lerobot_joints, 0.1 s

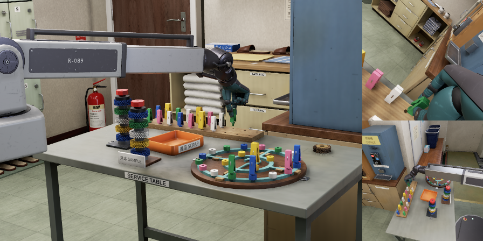R joints -1 83 275 13 -48 -22, 902 54 77, 0 0 -100, 96 29 0, 0, tips 15 38 122, 16 63 122, 7 33 79, -8 29 70, -16 30 61. Torso joints 666. Base. Camera -477 -1365 542, 61 75 -24, 77 -63 -3
{"j1.pos": -0.5, "j2.pos": 83.3, "j3.pos": 275.5, "j4.pos": 13.2, "j5.pos": -48.2, "j6.pos": -22.3, "grip.pos": 0, "thumb_x.pos": 14.9, "thumb_y.pos": 37.8, "thumb_z.pos": 121.6, "index_x.pos": 15.6, "index_y.pos": 62.9, "index_z.pos": 122.3, "middle_x.pos": 7.0, "middle_y.pos": 33.0, "middle_z.pos": 78.5, "ring_x.pos": -7.8, "ring_y.pos": 28.7, "ring_z.pos": 69.8, "little_x.pos": -16.1, "little_y.pos": 30.0, "little_z.pos": 60.6, "t1.pos": 665.8, "forward.pos": 0.0, "left.pos": 0.0, "turn_left.pos": 0.0}

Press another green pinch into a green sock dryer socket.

{"j1.pos": 0.7, "j2.pos": 85.3, "j3.pos": 252.1, "j4.pos": 14.8, "j5.pos": -50.7, "j6.pos": -25.2, "grip.pos": 0, "thumb_x.pos": 16.9, "thumb_y.pos": 52.8, "thumb_z.pos": 115.6, "index_x.pos": 17.6, "index_y.pos": 46.9, "index_z.pos": 118.3, "middle_x.pos": 7.0, "middle_y.pos": 32.0, "middle_z.pos": 74.5, "ring_x.pos": -7.8, "ring_y.pos": 27.7, "ring_z.pos": 65.8, "little_x.pos": -16.1, "little_y.pos": 30.0, "little_z.pos": 58.6, "t1.pos": 665.8, "forward.pos": 0.0, "left.pos": 0.0, "turn_left.pos": 0.0}
